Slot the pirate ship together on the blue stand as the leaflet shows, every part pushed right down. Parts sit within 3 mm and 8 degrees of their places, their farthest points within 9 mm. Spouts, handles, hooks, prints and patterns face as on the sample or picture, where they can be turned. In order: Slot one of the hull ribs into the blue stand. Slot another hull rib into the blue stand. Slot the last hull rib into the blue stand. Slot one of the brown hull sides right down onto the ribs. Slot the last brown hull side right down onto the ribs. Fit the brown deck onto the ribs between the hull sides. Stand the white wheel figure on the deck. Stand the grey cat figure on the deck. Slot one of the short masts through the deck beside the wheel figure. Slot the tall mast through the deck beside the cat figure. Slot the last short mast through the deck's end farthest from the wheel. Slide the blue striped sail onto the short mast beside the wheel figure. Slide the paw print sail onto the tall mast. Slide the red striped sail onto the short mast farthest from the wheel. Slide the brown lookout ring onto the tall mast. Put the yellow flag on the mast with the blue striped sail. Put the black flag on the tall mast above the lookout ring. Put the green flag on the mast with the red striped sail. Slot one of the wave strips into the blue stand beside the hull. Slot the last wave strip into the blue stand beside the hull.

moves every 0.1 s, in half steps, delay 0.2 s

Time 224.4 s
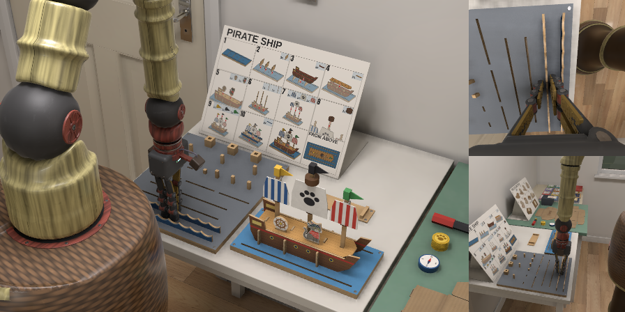C537 R459800599500600499449499414015e453627585

hold
hold
hold
R500494498
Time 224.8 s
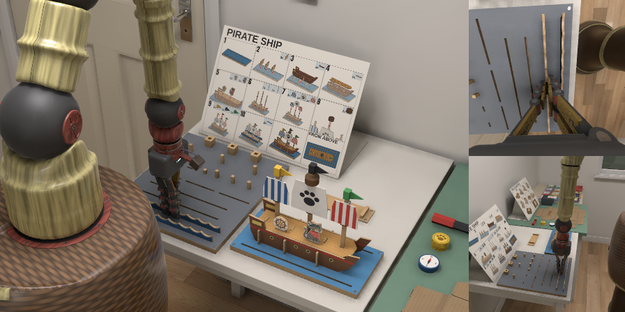C537 R459800599500600499450499414004e453627585

R500484498
R502470500
R523456516498500500500
R547448536494500500500
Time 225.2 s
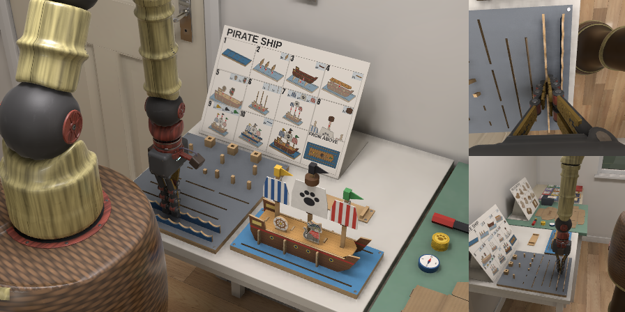C537 R459799599500600499450499414003e453627585

R572454554490500499500
R585462563488500497500
R591470564488500497500
R594472556488498497500
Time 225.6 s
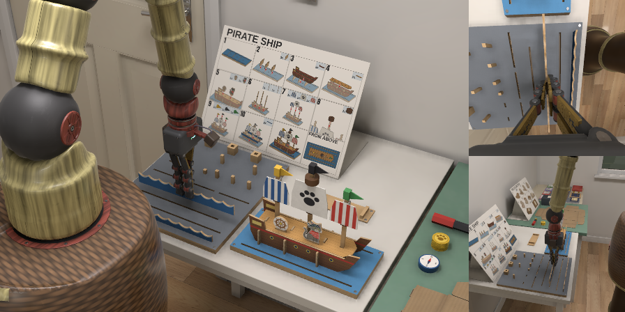C537 R469790608500600495450496414003e455621582

R602478530490498497500
R608486501494500498500
R607498469
R603506448500500498500
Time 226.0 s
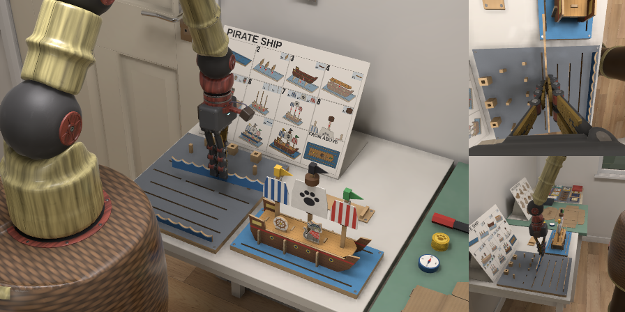C537 R490785618501599486450489414003e463623584

R599510440
R599510438
R597510438
R597510438
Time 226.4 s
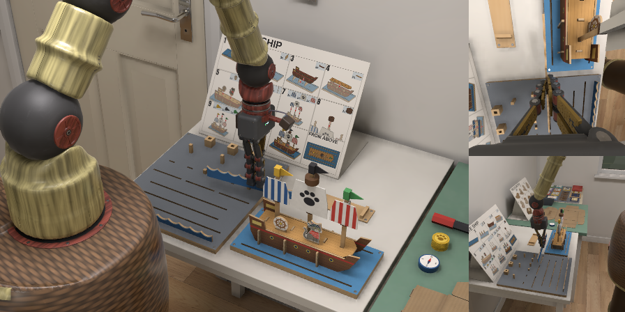C537 R511787608501599486450489414003e477626578

R598510436
R592514433
R578516428
R562518429
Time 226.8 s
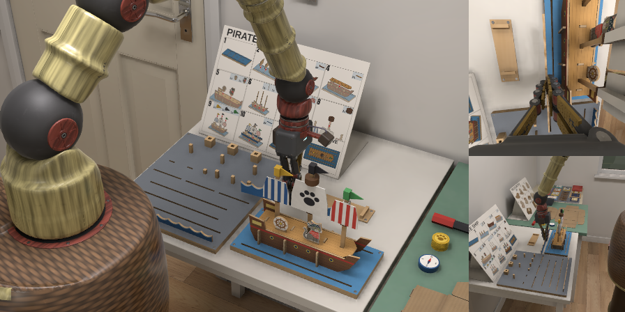C537 R532790595501599486450489414003e489630569

R539514443
R517510461
R503504482
R497500494
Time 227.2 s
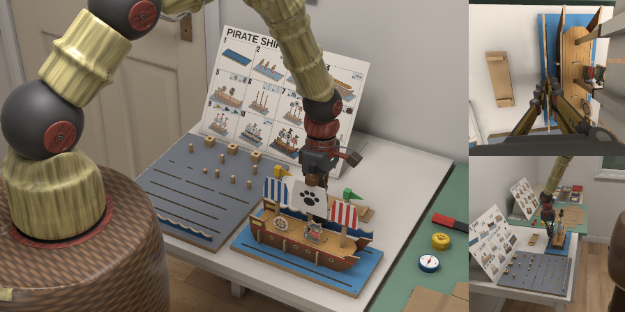C537 R543793583501599486450489414003e499634561

hold
hold
hold
hold
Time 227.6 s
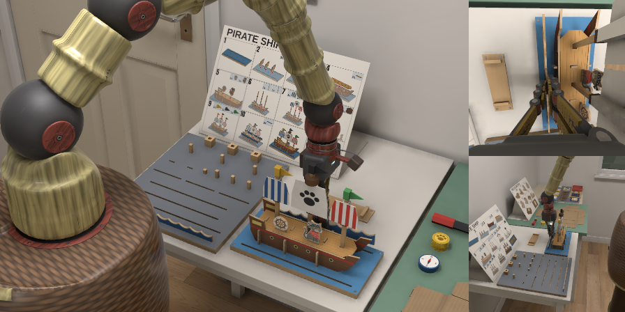C537 R543794582502599486450489414003e500634560

R496496498
hold
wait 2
R498502500
R498504498
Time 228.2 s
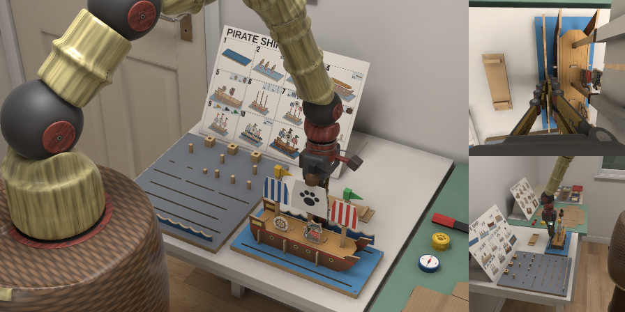C537 R543794582502599486450489414003e499634560

R498504498500502500500
R500500498500504500500
R500500500500506498500
R500500500
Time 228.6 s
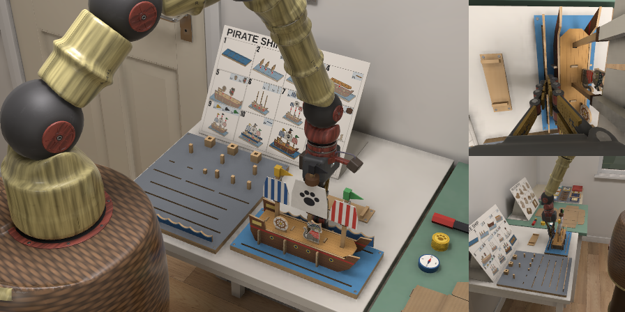C537 R543795581501599486450489414003e500635560

R498500500502504496500
R498500500506502497500
R498502500508498495500
R498504500508496495500
